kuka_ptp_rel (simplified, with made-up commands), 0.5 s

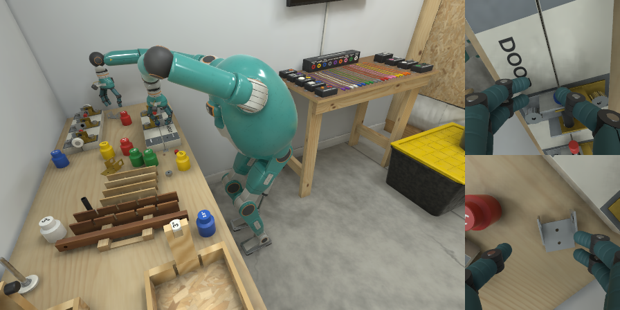R joints 107 76 -72 60 -83 96 -125, 602 -443 953, 1 1 -100, 70 -72 0, 72, tips 0 -45 145, 12 44 147, -12 45 146. L joints 143 30 -100 101 -62 56 71, 388 -124 931, 1 -18 -98, 94 -33 7, 30, tips 0 24 146, 12 -23 146, -12 -23 147. Torso joints 400. Base. Camera 434 991 1443, -27 -77 -57, -92 38 -7

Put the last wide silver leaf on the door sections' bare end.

R: PTP_REL {A1 -0.34, A2 -0.56, A3 -0.29, A4 -3.80, A5 -0.83, A6 -0.20, A7 -2.95}
R: GRIP(72.5)
L: PTP_REL {A1 -0.10, A2 3.32, A3 1.64, A4 -1.66, A5 1.73, A6 4.30, A7 -6.63}
L: GRIP(54.9)
L: SET_thumb({thumb_x 0.0, thumb_y 16.3, thumb_z -0.1})
L: SET_index({index_x 0.0, index_y -17.3, index_z -0.2})
L: SET_middle({middle_x 0.0, middle_y -16.3, middle_z -0.2})
